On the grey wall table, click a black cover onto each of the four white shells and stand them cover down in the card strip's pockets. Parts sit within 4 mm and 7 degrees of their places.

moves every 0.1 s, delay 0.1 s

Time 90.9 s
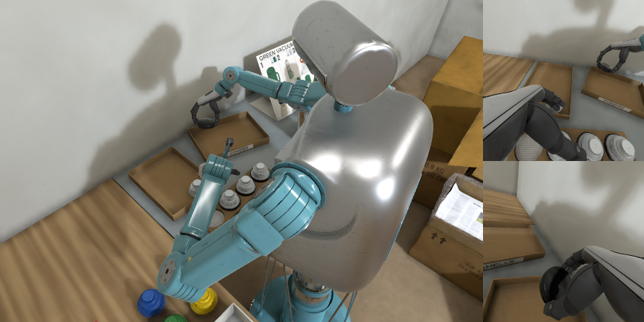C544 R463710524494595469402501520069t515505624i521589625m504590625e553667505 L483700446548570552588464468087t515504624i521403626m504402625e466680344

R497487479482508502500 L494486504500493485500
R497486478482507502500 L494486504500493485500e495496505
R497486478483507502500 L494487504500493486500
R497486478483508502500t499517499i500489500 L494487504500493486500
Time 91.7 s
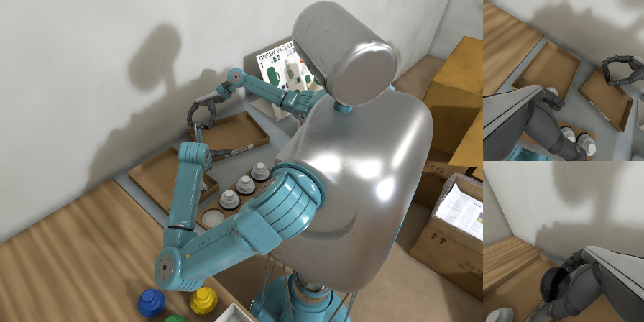C544 R460697504478568430409511540069t514505624i521589626m504590625e558675500 L479687449562545564568428485087t515504624i521403626m504402625e464678348

R509483477483508502500 L495487504499493485500
R515481478483508502500t502517500e523516493 L495487504500493485500
R518480478483507502500 L495487504500492485500
R520480478483507502500 L496487504500492486500
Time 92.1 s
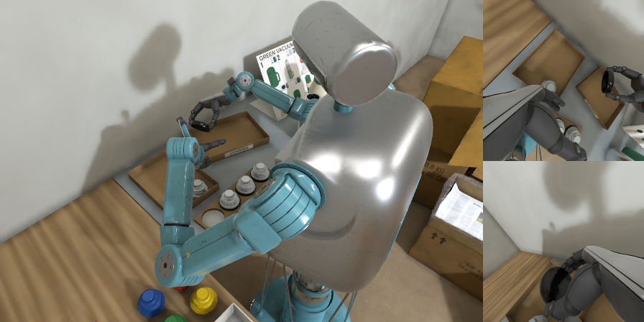C544 R464688493467547418414519546069t514505624i522589626m504590625e565682497 L477681451564531570551414492087t515504624i521403626m504402625e464678351

R520480478482507502500 L496487504500493486500
R521480477482507502500 L495487504500493485500
R520479476483507502500 L495487504500493485500
R520479476483507503500 L496487504500493485500
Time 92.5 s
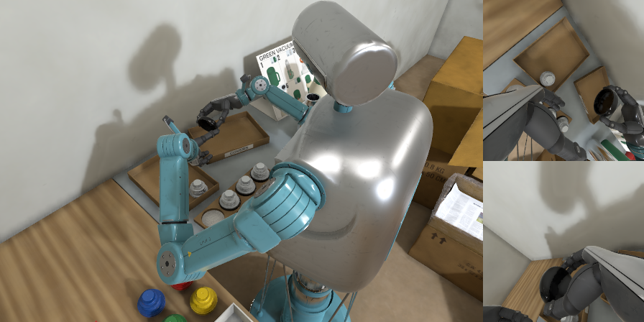C544 R472679483456525414418529550069t515505624i522589625m504589625e575689491 L475675453561518577531405497087t515504624i521403626m504402625e465679353

R520480476483507503500 L496487504500493485500
R517481476484507502500 L496487503500493486500
R513483476485506501500 L497488503500493487500
R506488477489504501500 L497491503500495489500
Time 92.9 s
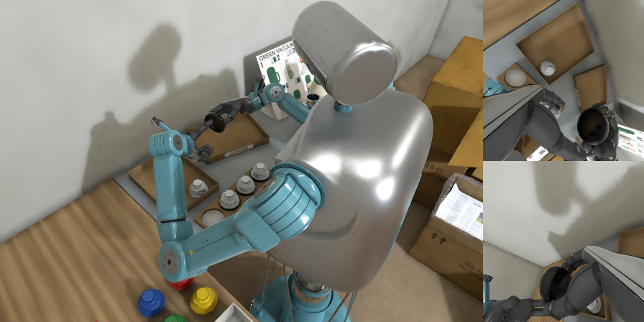C544 R480669473446503416423539551069t515505624i522589625m504589625e584695481 L473669455555505583511401500087t515504624i521403626m504402625e465679355

R499493479494502501500 L498494502500496492500
R496497486497500501500 L499496502500498496500
R497499493 L500498501
R498501497
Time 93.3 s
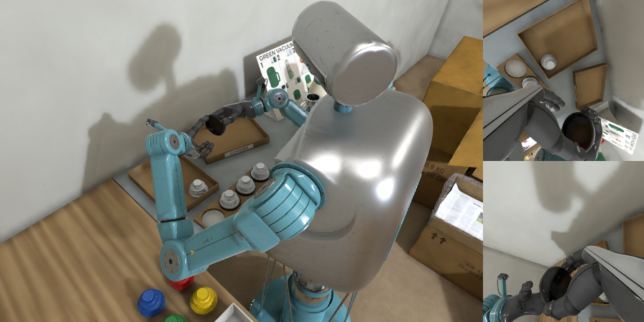C544 R480666466443495418424542550069t515505624i522589625m504589625e585697474 L472666456551500586500400500087t515504624i521403626m504402625e466680357

hold
hold
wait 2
L501500501
L503499503
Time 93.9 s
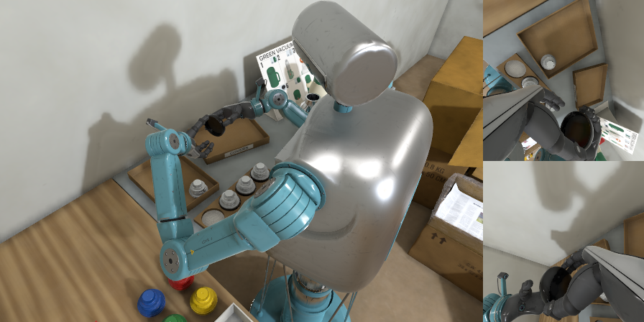C544 R479666465444495418424542549069t515505624i522589625m504589625e585698474 L472666456552500586501400500087t515504624i521403626m504402625e466680357

L506499507499499500500
L508499511
L508499512
L508499512
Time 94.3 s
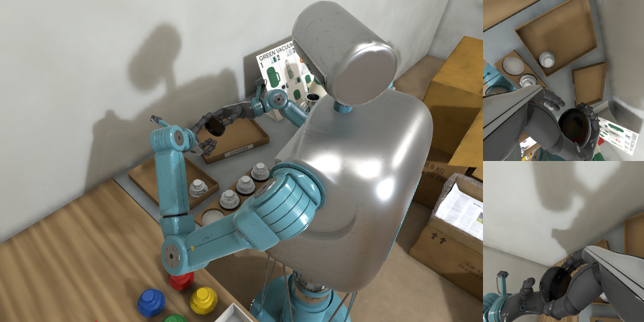C544 R479666465444495418424542549069t515505624i522589625m504589625e585697474 L475666460551501586501400501087t515504624i521403626m504402625e466679359

L505500509500500501500
L503500505
hold
hold
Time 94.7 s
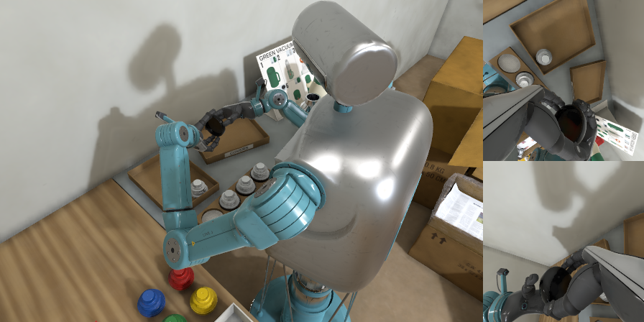C544 R479666466444495418424542549069t515505624i522589625m504589625e585697474 L477666463551502586502400501087t515504624i521403626m504402625e467679363

hold
Lt500495500i500504500m500505500
hold
Lt500495500m500505500
Lt500495500i500503500m500505500
Lt500495500i500503500m500505500
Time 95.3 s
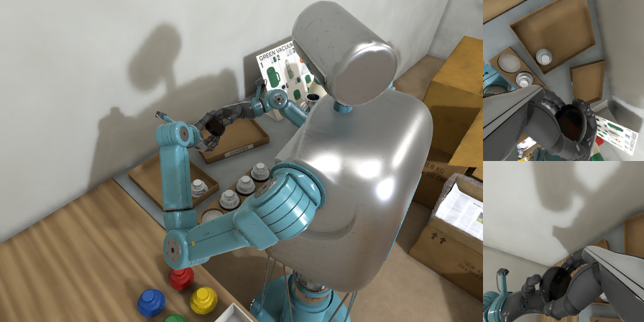C544 R479666465444495418424542549069t515505624i522589625m504589625e585697474 L477666463551502586502400501077t515499624i521407626m504407625e467679363

Lt500495500i500503500m500505500
Lt500501500i500503500m500501500
Lt500499500i500499500
Lt500492500i500502500m500502500
Lt500485500i500506500m500504500
Lt500482500i499510501m500506500
hold
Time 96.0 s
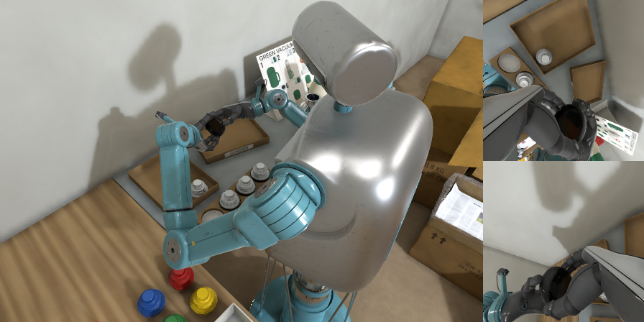C544 R479666465444495418424542549069t515505624i521589625m504589625e585697474 L477666463551502586501400501070t515495624i521410626m504410625e467679363

Rt501513500i499492500m501495500 Lt500483499i499510500m500508499
Rt500504500i500497500m500498500
Rt500499500i500501500m500501500
Rt500499500i500501500m500501500
Rt500499500i500502500m500502500
Rt500498500i500503500m500503500
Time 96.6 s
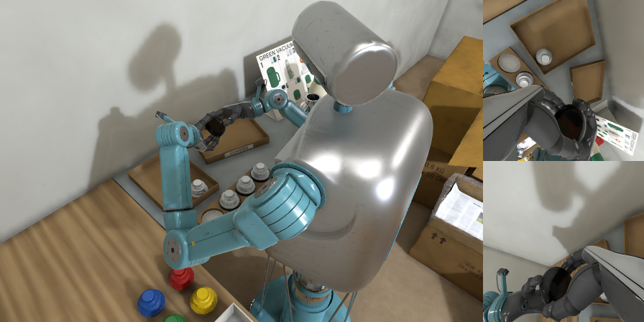C544 R479666465444495418424542549073t515503624i521591625m504591625e585697474 L477666463551502586502400501069t515495624i521411626m504411625e467679363

R501500501t500494500i500506500m500506500
R503500504t500492500i500507500m500507500
R505500508 L499501500499501501500
R509501513501501499500 L496504501498503504500
R512503518502502498500t501500500 L492507502498505508500
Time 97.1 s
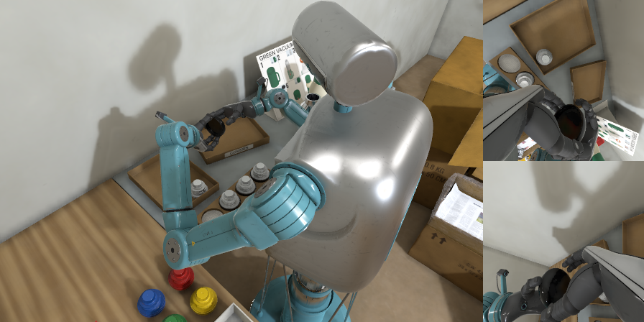C544 R480666467444495418424542549088t514495624i521598625m504598625e586697475 L477666463551502586502400502069t515495624i521411626m504411625e466679363

R513505520504503497500 L489510502497507511500
R512506520507503495500 L487514502495509513500
R511508519508504493500 L486515502494510515500
R511508519509505493500 L485515502494510516500
